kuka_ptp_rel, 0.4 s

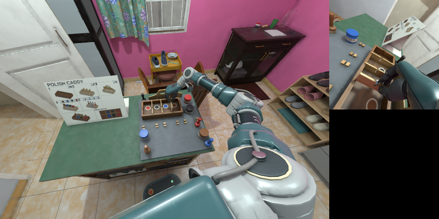R joints 49 50 -55 69 105 -68 -67, 562 -256 105, -8 7 -99, 34 94 4, 0, tips 15 39 125, 25 54 126, 6 55 125, -10 43 56, -22 41 51. Torso joints 840. Base. Head -22 55. Camera 121 -32 701, 53 -21 -82, -38 -93 0

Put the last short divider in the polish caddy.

PTP_REL {A1 -2.46, A2 1.98, A3 0.69, A4 4.17, A5 -1.18, A6 4.48, A7 -0.77}
GRIP(0.0)
